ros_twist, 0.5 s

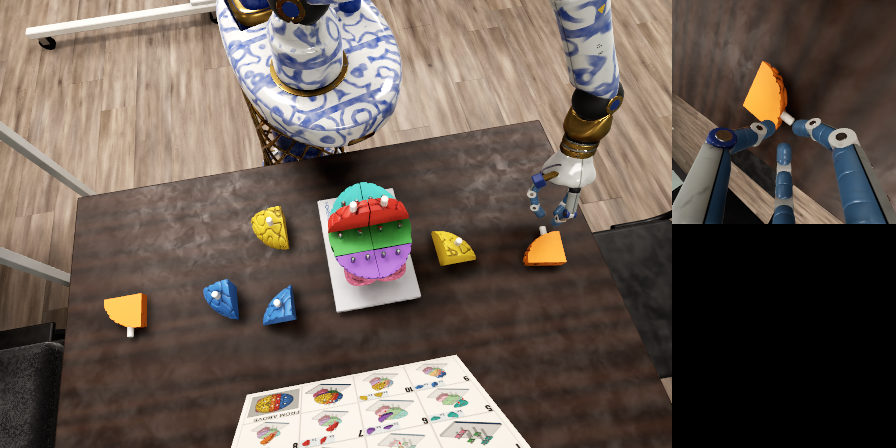R 521 345 805, 44 -19 -88, -79 38 -48, 24, tips 0 -20 147, 17 10 147, -17 10 147. Base. Camera 635 -189 1566, -36 14 -92, 43 90 -3

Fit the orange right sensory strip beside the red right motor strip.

twist: {linear: {x: -0.009, y: 0.003, z: -0.008}, angular: {x: -0.01, y: -0.01, z: 0.00}}
gripper: {position: 0.024}
thumb: {thumb_x: 0.000, thumb_y: 0.000, thumb_z: 0.000}
index: {index_x: 0.000, index_y: 0.000, index_z: 0.000}
middle: {middle_x: 0.000, middle_y: 0.000, middle_z: 0.000}
cmd_vel: {linear: {x: 0.000, y: 0.000}, angular: {z: 0.000}}
